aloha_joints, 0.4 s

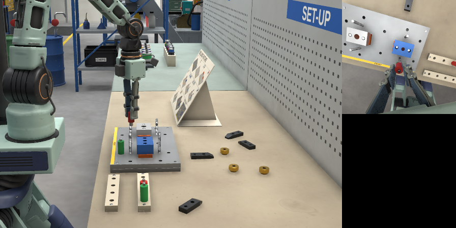R joints -72 9 -38 127 7 47 0, 317 208 177, 0 -1 -100, 49 -87 1, 21. Torso joints 347. Base. Camera 312 -1302 630, 9 95 -29, 100 -9 1
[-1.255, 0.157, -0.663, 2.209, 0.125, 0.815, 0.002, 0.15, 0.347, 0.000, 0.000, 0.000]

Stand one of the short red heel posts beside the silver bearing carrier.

[-1.200, 0.285, -0.408, 2.072, 0.156, 0.813, 0.189, 0.07, 0.348, 0.000, 0.000, 0.000]
